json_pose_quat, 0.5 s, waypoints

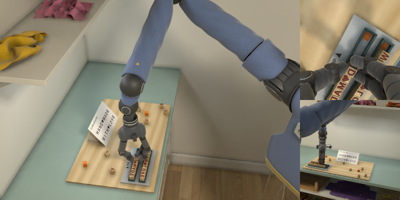R 578 -475 848, -7 5 -100, -98 16 8, 6, tips 0 -16 176, 15 9 176, -15 17 178. Base. Camera 1017 576 1920, -36 -74 -57, -90 43 1
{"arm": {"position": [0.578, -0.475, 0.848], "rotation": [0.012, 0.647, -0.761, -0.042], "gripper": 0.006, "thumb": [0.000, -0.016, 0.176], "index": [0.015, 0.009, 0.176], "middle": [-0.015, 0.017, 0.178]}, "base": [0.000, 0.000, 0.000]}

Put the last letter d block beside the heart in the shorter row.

{"arm": {"position": [0.579, -0.474, 0.847], "gripper": 0.000, "thumb": [0.000, -0.009, 0.174], "index": [0.015, 0.009, 0.175], "middle": [-0.015, 0.007, 0.174]}}
